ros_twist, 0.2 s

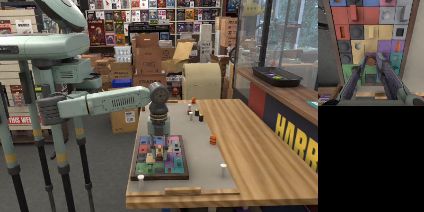R 564 -308 56, 0 0 -100, 100 -1 0, 28. Base. Camera 565 -1132 550, 0 94 -34, 100 -1 -2

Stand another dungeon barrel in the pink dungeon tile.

twist: {linear: {x: 0.000, y: 0.005, z: 0.073}, angular: {x: 0.00, y: 0.00, z: 0.00}}
gripper: {position: 0.028}
cmd_vel: {linear: {x: 0.000, y: 0.000}, angular: {z: 0.00}}
